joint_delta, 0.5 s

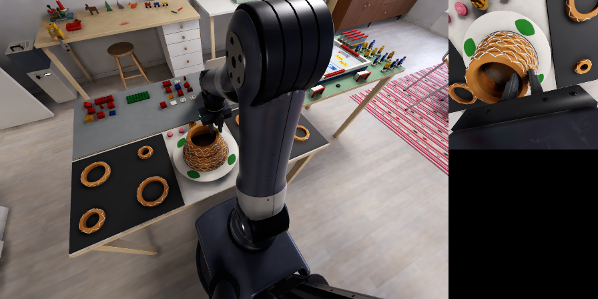R joints 4 22 103 0 56 -4, 425 -22 150, -1 0 -100, 0 -100 0, 24. Torso joints 482. Base. Camera 5 125 694, 50 -22 -84, -40 -92 0

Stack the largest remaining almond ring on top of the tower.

R451459501500540550500 B500500500
